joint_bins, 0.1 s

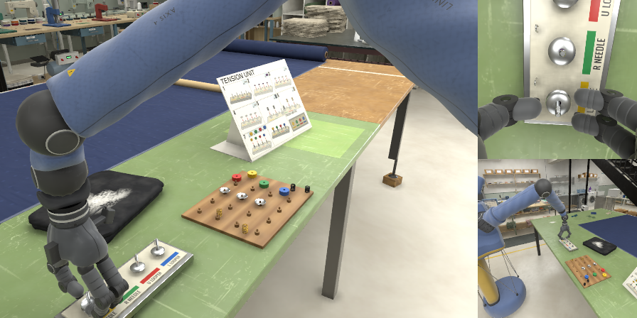R joints -53 143 33 100 -53 22 -23, 791 -377 891, 0 1 -100, -98 19 0, 34, tips 0 -29 158, 15 27 160, -15 27 160. Torso joints 617. Base. Camera 358 16 1422, 31 -85 -43, -94 -35 0

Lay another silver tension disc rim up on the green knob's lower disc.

132 126 130 129 123 129 130 56 128 128 128 128 128 128 128 128 128 128 128 128 128
